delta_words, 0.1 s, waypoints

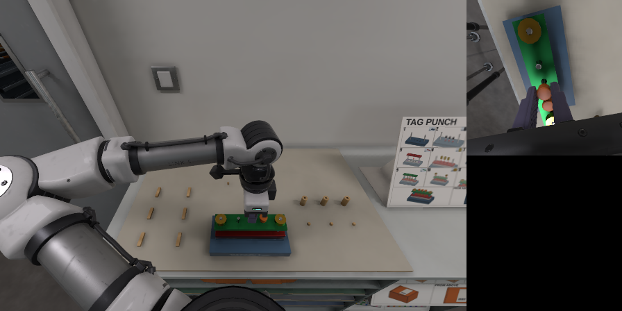R 47 436 264, 0 100 -1, 1 1 100, 20. Base. Head 0 42. Camera 1453, 0 67 74, 100 0 0

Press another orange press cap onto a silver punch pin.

R down 1 tipaway 0 close 19 B500500500 E500504
